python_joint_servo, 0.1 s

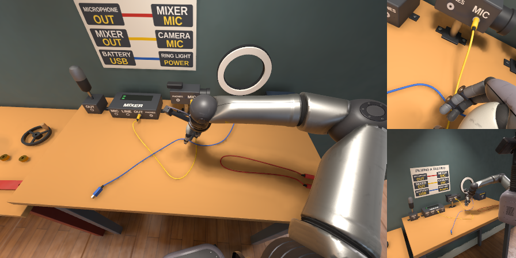R joints 116 50 67 119 83 70 -69, 464 -72 93, -13 41 -90, 79 -50 -35, 15, tips 13 27 103, 20 54 105, 5 55 105, -9 34 55. Torso joints 715. Base. Head -13 49. Camera 127 -19 545, 64 -14 -76, -22 -98 0
arm.servo_j([2.027, 0.866, 1.172, 2.082, 1.451, 1.226, -1.212])
arm.gripper.move(0.015)
arm.move_thumb(0.013, 0.027, 0.103)
arm.move_index(0.020, 0.054, 0.105)
arm.move_middle(0.005, 0.055, 0.105)
arm.move_ring(-0.009, 0.034, 0.055)
torso.move(0.715)
base.move(0.000, 0.000, 0.000)
head.move(-0.219, 0.859)

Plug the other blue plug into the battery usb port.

arm.servo_j([1.994, 0.726, 1.202, 2.107, 1.384, 1.142, -1.314])
arm.gripper.move(0.022)
arm.move_thumb(0.012, 0.022, 0.105)
arm.move_index(0.020, 0.057, 0.105)
arm.move_middle(0.005, 0.056, 0.105)
arm.move_ring(-0.009, 0.034, 0.056)
